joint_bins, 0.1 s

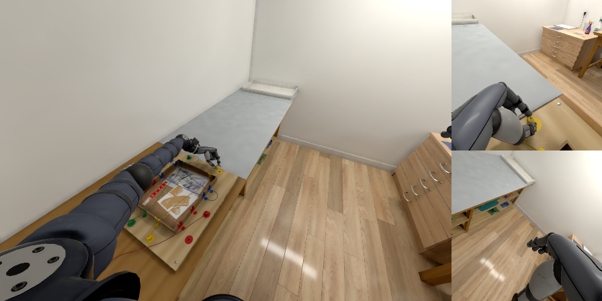R joints -1 128 26 112 113 -65 37, 460 -309 1279, 0 0 -100, 100 0 0, 96, tips 15 -12 123, 21 106 124, 4 106 125, -13 107 122, -28 104 102. L joints 58 33 -53 33 113 -66 -35, 655 270 858, -26 -56 -78, -91 43 0, 5, tips 14 -31 125, 16 -57 126, 7 -45 63, -10 -43 56, -22 -42 51. Torso joints 723. Base. Head 20 40. Camera 130 29 1444, 72 26 -64, 34 -94 0

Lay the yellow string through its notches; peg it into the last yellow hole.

128 128 128 128 128 128 128 255 128 128 128 128 128 128 128 128 128 128 128 128 128 128 128 123 131 131 138 130 133 128 0 128 128 128 128 128 128 128 128 128 128 128 128 128 128 128 128 128 128 128 128 128
